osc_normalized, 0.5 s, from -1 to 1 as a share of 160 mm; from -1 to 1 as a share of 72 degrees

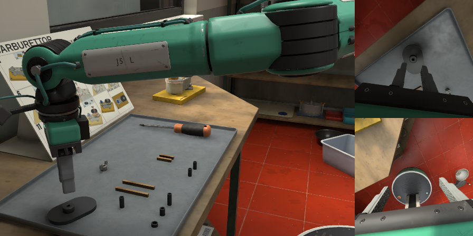R 487 -116 259, 0 0 -100, 0 -100 0, 110. L 442 822 71, -1 -1 -100, 88 -48 0, 32. Base. Camera -62 1171 404, 56 -75 -34, -80 -60 1

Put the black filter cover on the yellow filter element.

[0.000, 0.000, 0.000, 0.000, 0.000, 0.000, -1.00, -0.009, 0.028, -0.066, 0.001, -0.004, 0.013, 0.42, 0.000, 0.000, 0.000]
